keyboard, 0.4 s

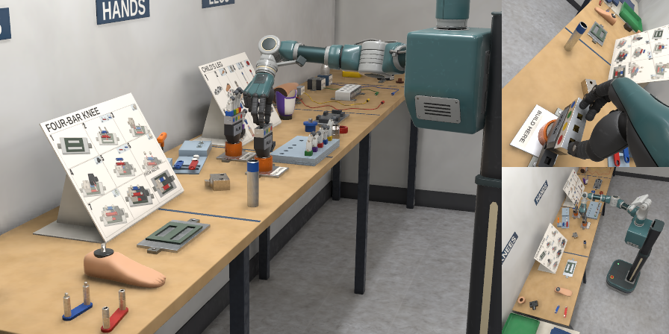R 35 474 2248, 0 100 -2, -37 -2 -93, 44, tips 14 11 126, 23 78 126, 6 64 122, -10 42 57, -22 41 52. Base. Camera 1408, 0 26 96, 100 0 0

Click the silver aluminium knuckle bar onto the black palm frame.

> d33 r10 w27 e12 x3 thumb -1 -7 -1 index 1 -2 -1 middle 0 7 1 ring 0 -1 5 little 0 -1 3 B 0 1 0.1
